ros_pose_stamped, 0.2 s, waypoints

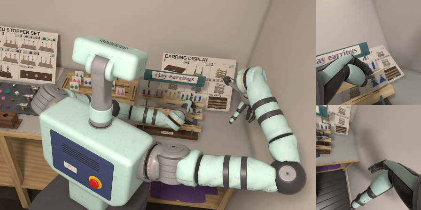R 358 -351 422, -23 13 -96, 84 -48 -27, 81, tips 13 -10 103, 18 89 104, 3 90 105. L 606 -117 166, 68 -29 -67, -72 -40 -56, 0, tips 13 -34 104, 18 -44 105, 4 -44 105. Base. Camera -461 -389 1089, 69 30 -65, 49 -87 11
right_pose: {position: {x: 0.3576, y: -0.3515, z: 0.4221}, orientation: {x: -0.857, y: -0.498, z: 0.066, w: 0.117}}
right_gripper: {position: 0.0806}
right_thumb: {thumb_x: 0.0126, thumb_y: -0.0104, thumb_z: 0.1033}
right_index: {index_x: 0.0178, index_y: 0.0890, index_z: 0.1043}
right_middle: {middle_x: 0.0034, middle_y: 0.0896, middle_z: 0.1053}
left_pose: {position: {x: 0.6061, y: -0.1173, z: 0.1655}, orientation: {x: -0.739, y: 0.538, z: -0.395, w: 0.089}}
left_gripper: {position: 0.0000}
left_thumb: {thumb_x: 0.0128, thumb_y: -0.0345, thumb_z: 0.1039}
left_index: {index_x: 0.0176, index_y: -0.0445, index_z: 0.1049}
left_middle: {middle_x: 0.0035, middle_y: -0.0442, middle_z: 0.1049}
base: {forward: 0.0000, left: 0.0000, turn_left: 0.000}

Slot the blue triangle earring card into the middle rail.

right_pose: {position: {x: 0.3577, y: -0.3516, z: 0.4221}, orientation: {x: -0.857, y: -0.498, z: 0.066, w: 0.116}}
left_pose: {position: {x: 0.6081, y: -0.1157, z: 0.1618}, orientation: {x: -0.735, y: 0.541, z: -0.399, w: 0.089}}
left_thumb: {thumb_x: 0.0136, thumb_y: -0.0438, thumb_z: 0.1001}
left_index: {index_x: 0.0167, index_y: -0.0397, index_z: 0.1027}
left_middle: {middle_x: 0.0037, middle_y: -0.0406, middle_z: 0.1031}
base: {forward: 0.0002, left: -0.0002, turn_left: 0.000}
